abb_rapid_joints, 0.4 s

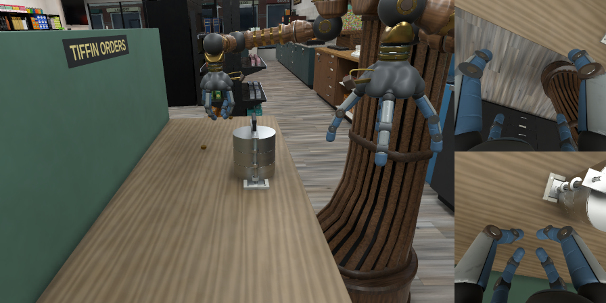R joints 41 83 -89 110 84 -93 25, 629 -127 197, -1 1 -100, 72 70 0, 43, tips 0 -32 179, 31 0 179, 0 31 178, -31 0 179. L joints 106 79 -77 133 91 -107 169, 377 538 278, 0 0 -100, 79 -61 0, 195, tips 0 110 179, 110 0 179, 0 -110 179, -110 0 179. Torso joints 342. Base. Camera 863 1109 537, -19 -91 -38, -97 23 -5
T_ROB_R: MoveAbsJ [41.0,82.7,-89.3,110.2,84.1,-92.9,24.8], vmax, fine, tool0;
T_ROB_R: g_MoveTo 43.5;
T_ROB_R: Set_thumb [0.0,-32.0,179.0];
T_ROB_R: Set_index [31.4,0.2,178.9];
T_ROB_R: Set_middle [0.0,31.1,178.5];
T_ROB_R: Set_ring [-31.3,0.2,178.7];
T_ROB_L: MoveAbsJ [105.5,78.9,-77.2,133.2,90.5,-106.8,169.1], vmax, fine, tool0;
T_ROB_L: g_MoveTo 195.4;
T_ROB_L: Set_thumb [0.0,109.7,178.8];
T_ROB_L: Set_index [109.8,0.0,178.8];
T_ROB_L: Set_middle [0.0,-109.8,178.8];
T_ROB_L: Set_ring [-109.8,0.0,178.8];
Set_torso [341.6];
Set_base [0.0,0.0,0.0];

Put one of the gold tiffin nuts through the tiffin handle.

T_ROB_R: MoveAbsJ [47.7,79.3,-94.8,103.6,78.5,-87.6,4.6], vmax, fine, tool0;
T_ROB_R: g_MoveTo 43.7;
T_ROB_R: Set_thumb [0.0,-32.4,178.8];
T_ROB_R: Set_index [31.3,0.3,178.9];
T_ROB_R: Set_middle [0.1,31.4,178.5];
T_ROB_R: Set_ring [-31.2,0.1,178.8];
T_ROB_L: MoveAbsJ [105.5,78.9,-77.2,133.1,90.5,-106.8,169.0], vmax, fine, tool0;
